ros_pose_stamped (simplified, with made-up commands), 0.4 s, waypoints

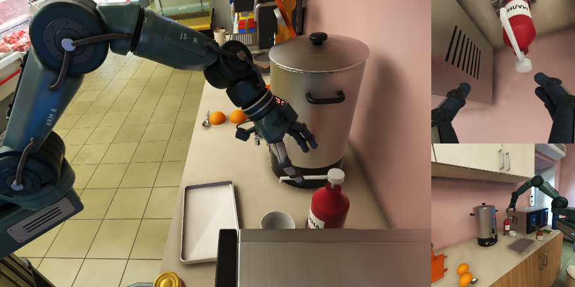R 516 -401 304, 26 -55 -80, 91 42 1, 78, tips 0 -47 122, 10 44 124, -10 46 123. Camera 178 -612 672, 44 64 -63, 76 -64 -13
pose: {position: {x: 0.5159, y: -0.4009, z: 0.3044}, orientation: {x: 0.510, y: 0.799, z: -0.169, w: 0.270}}
gripper: {position: 0.0778}
thumb: {thumb_x: 0.0000, thumb_y: -0.0473, thumb_z: 0.1221}
index: {index_x: 0.0097, index_y: 0.0437, index_z: 0.1236}
middle: {middle_x: -0.0097, middle_y: 0.0462, middle_z: 0.1230}

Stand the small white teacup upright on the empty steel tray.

pose: {position: {x: 0.4832, y: -0.3206, z: 0.2787}, orientation: {x: 0.511, y: 0.804, z: -0.162, w: 0.257}}
gripper: {position: 0.0790}
thumb: {thumb_x: 0.0000, thumb_y: -0.0475, thumb_z: 0.1220}
index: {index_x: 0.0097, index_y: 0.0460, index_z: 0.1228}
middle: {middle_x: -0.0097, middle_y: 0.0466, middle_z: 0.1229}
